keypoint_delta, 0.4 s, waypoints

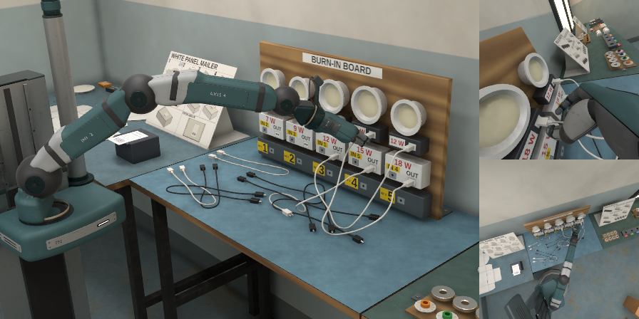R 287 589 1573, 60 48 64, 58 28 -76, 14, tips 15 27 124, 15 68 125, 6 43 74. Base. Camera 802, -2 38 93, 100 5 0

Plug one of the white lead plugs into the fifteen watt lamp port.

R471467475503498499506501491t500500500i500499500m501499500 B500500499
